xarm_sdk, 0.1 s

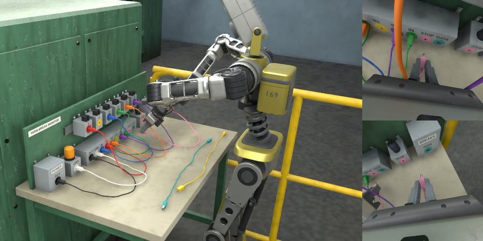R 479 -186 113, 58 -9 -81, -16 -99 0, 13. L 534 -1 49, 59 2 -81, 3 -100 0, 13. Base. Camera -285 1478 809, 36 -85 -38, -91 -41 6
right.set_servo_cartesian([478.9, -185.8, 112.9, 179.8, -35.8, -8.8])
right.set_gripper_position(97)
left.set_servo_cartesian([533.6, -0.5, 49.3, 179.9, -35.9, 1.6])
left.set_gripper_position(98)
base.move(0.0, 0.0, 0.0)

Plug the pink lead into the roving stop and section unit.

right.set_servo_cartesian([483.9, -188.5, 112.9, 179.7, -35.8, -7.2])
right.set_gripper_position(0)
left.set_servo_cartesian([544.3, 1.9, 43.3, 179.9, -36.0, 1.7])
left.set_gripper_position(0)
base.move(-0.2, 0.0, 0.0)
